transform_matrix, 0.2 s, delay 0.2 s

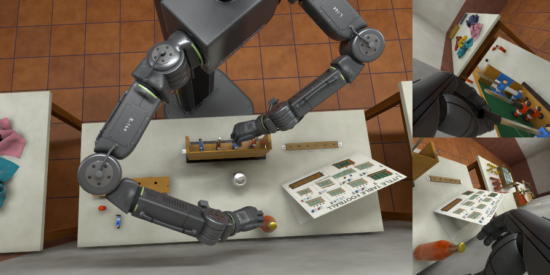R 503 -321 988, 33 -9 -94, 26 97 0, 50, tips 13 8 104, 18 71 105, 4 71 105, -11 71 102, -23 73 91. L 296 -132 903, 8 -21 -97, 65 75 -11, 5, tips 12 -31 105, 17 -51 107, 4 -45 105, -11 -41 102, -24 -43 92. Base. Camera 387 -371 1946, -16 14 -98, 68 73 0
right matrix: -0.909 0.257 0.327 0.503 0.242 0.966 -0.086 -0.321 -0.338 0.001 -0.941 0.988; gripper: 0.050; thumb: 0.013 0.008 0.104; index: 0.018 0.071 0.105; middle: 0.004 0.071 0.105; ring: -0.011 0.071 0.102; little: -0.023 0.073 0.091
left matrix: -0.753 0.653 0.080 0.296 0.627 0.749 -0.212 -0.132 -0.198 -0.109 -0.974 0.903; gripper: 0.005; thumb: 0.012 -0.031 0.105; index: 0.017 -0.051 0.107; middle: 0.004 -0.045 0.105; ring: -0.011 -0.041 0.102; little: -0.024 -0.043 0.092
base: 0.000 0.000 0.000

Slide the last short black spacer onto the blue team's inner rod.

right matrix: -0.910 0.257 0.327 0.503 0.242 0.966 -0.087 -0.321 -0.338 0.000 -0.941 0.988; gripper: 0.051; thumb: 0.012 0.008 0.104; middle: 0.004 0.070 0.105; little: -0.023 0.072 0.091
left matrix: -0.753 0.653 0.080 0.296 0.627 0.750 -0.211 -0.132 -0.198 -0.109 -0.974 0.894; gripper: 0.000; thumb: 0.015 -0.045 0.100; index: 0.017 -0.036 0.101; middle: 0.004 -0.045 0.104; little: -0.023 -0.043 0.092
